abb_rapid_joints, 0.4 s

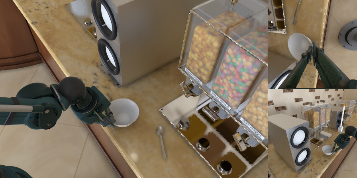R joints 0 -14 133 2 69 -93, 500 10 91, 37 3 -93, -93 -5 -37, 5. Torso joints 81. Camera 285 -474 954, 35 51 -79, 82 -57 0
MoveAbsJ [-0.2,-13.8,132.8,1.6,68.6,-93.1], vmax, fine, tool0;
g_MoveTo 5.0;
Set_torso [80.9];

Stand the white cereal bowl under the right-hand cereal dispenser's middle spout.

MoveAbsJ [8.3,-6.3,134.7,3.5,67.8,-98.8], vmax, fine, tool0;
g_MoveTo 0.3;
